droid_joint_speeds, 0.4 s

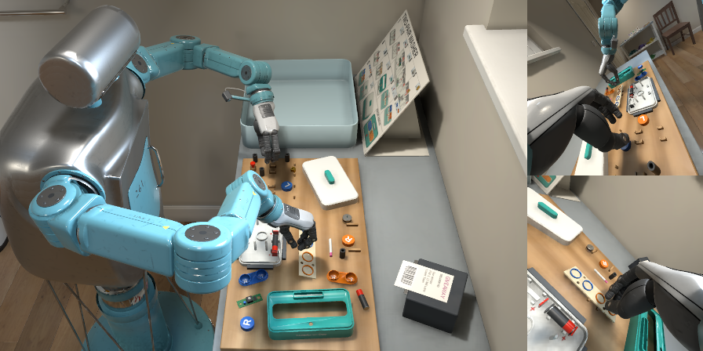R joints 107 28 -114 115 48 -68 97, 504 -79 93, 0 -1 -100, 100 8 0, 0, tips 15 40 124, 24 54 125, 6 54 125. L joints 43 67 -38 120 99 -54 -28, 422 196 131, 0 -25 -97, -42 88 -23, 30, tips 15 -24 124, 23 -69 125, 6 -69 125. Torso joints 267. Base. Camera 513 -891 1067, -7 73 -68, 100 5 -5

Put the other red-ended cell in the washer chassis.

[0.05, 0.28, -0.08, -0.74, 0.46, 0.79, -1.17, 0.96, 0.000, 0.000, 0.000, 0.000, 0.000, 0.000, 0.000, 0.000, 0.000, -0.01, 0.00, 0.00, -0.01, 0.00, 0.00, -0.01, 0.69, 0.000, 0.000, 0.000, 0.000, 0.000, 0.000, 0.000, 0.000, 0.000, 0.003, 0.000, 0.000, 0.000]
